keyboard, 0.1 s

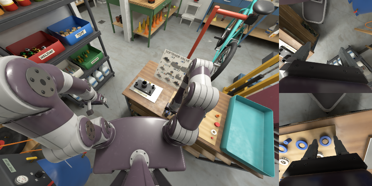R 259 825 256, 0 100 0, -84 0 54, 52. L -257 576 221, 0 100 0, -100 0 -3, 94. Base. Camera 856, 0 88 48, 100 0 0

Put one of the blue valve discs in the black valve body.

R> x17
